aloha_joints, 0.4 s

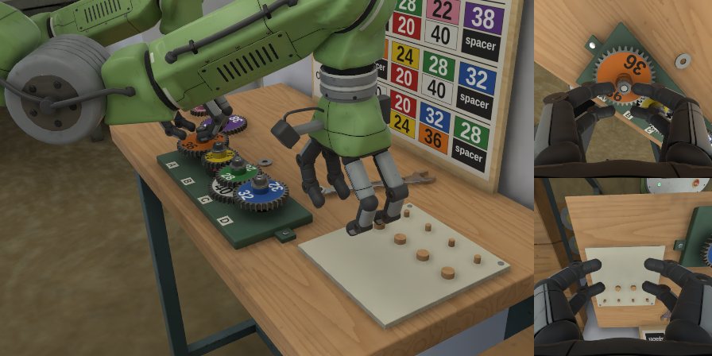R joints 29 -13 56 69 123 145 4, 431 -389 105, 0 0 -100, 0 100 0, 55, tips 19 -35 136, 18 36 135, -18 35 135, -18 -35 135. L joints -28 -20 50 77 129 136 -72, 402 28 62, 0 0 -100, 66 -75 0, 21, tips 18 18 131, 18 -19 131, -18 -18 130, -18 18 131. Torso joints 808. Base. Camera 92 -864 466, 39 79 -47, 88 -47 -7
[-0.486, -0.342, 0.873, 1.337, 2.248, 2.375, -1.252, 0.17, 0.018, 0.018, 0.131, 0.018, -0.019, 0.131, -0.018, -0.018, 0.130, -0.018, 0.018, 0.131, 0.501, -0.234, 0.971, 1.206, 2.141, 2.526, 0.068, 0.43, 0.019, -0.035, 0.136, 0.018, 0.036, 0.135, -0.018, 0.035, 0.135, -0.018, -0.035, 0.135, 0.808, 0.000, 0.000, 0.000]

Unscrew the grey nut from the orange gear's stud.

[-0.452, -0.458, 1.033, 1.250, 2.299, 2.301, -2.174, 0.16, 0.018, 0.019, 0.130, 0.018, -0.018, 0.131, -0.018, -0.018, 0.130, -0.018, 0.019, 0.131, 0.501, -0.234, 0.970, 1.206, 2.141, 2.526, 0.069, 0.44, 0.019, -0.036, 0.136, 0.018, 0.036, 0.136, -0.018, 0.036, 0.136, -0.018, -0.035, 0.135, 0.808, 0.000, 0.000, 0.000]
